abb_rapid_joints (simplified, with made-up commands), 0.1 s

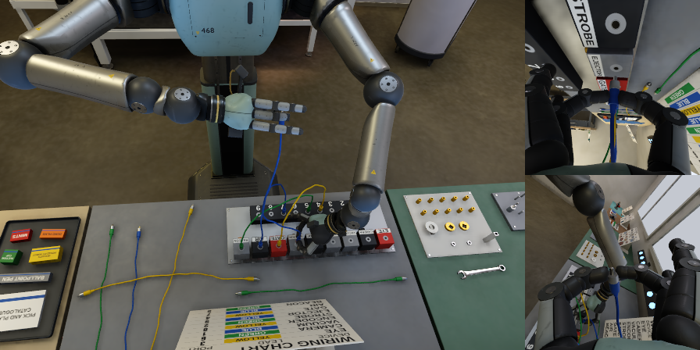R joints 85 43 -90 119 -10 12 133, 468 121 524, 1 99 -17, 77 10 63, 6, tips 0 -13 127, 23 78 145, 0 11 129, -23 78 145. L joints 70 32 -102 54 -52 32 -69, 591 185 92, -9 -55 -83, 99 -12 -4, 7, tips 0 15 129, 23 -77 145, 0 -10 131, -23 -77 145. Torso joints 845. Base. Camera 979 -16 1049, -55 10 -83, 10 99 5
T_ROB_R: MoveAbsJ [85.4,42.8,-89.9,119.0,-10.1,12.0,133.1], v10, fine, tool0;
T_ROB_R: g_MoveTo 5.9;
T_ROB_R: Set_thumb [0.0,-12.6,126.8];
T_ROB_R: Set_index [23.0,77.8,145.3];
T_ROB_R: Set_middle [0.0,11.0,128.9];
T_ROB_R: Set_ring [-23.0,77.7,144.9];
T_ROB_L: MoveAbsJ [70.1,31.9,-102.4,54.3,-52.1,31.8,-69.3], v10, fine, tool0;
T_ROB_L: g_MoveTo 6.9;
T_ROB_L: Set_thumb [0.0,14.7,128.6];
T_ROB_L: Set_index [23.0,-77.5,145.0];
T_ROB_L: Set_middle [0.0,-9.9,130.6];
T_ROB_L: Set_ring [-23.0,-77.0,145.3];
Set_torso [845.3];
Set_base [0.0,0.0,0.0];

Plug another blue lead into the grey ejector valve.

T_ROB_R: MoveAbsJ [85.4,42.8,-89.9,119.1,-10.0,12.0,133.1], v10, fine, tool0;
T_ROB_R: g_MoveTo 0.0;
T_ROB_R: Set_thumb [0.0,1.5,118.2];
T_ROB_R: Set_index [23.0,77.7,145.3];
T_ROB_R: Set_middle [0.0,-12.7,111.6];
T_ROB_R: Set_ring [-23.0,78.0,144.8];
T_ROB_L: MoveAbsJ [69.3,31.4,-102.7,53.1,-51.1,32.1,-69.9], v60, fine, tool0;
T_ROB_L: g_MoveTo 0.0;
T_ROB_L: Set_thumb [0.0,-0.4,119.5];
T_ROB_L: Set_index [23.0,-77.6,144.9];
T_ROB_L: Set_middle [0.0,17.0,107.6];
T_ROB_L: Set_ring [-23.0,-77.1,145.2];
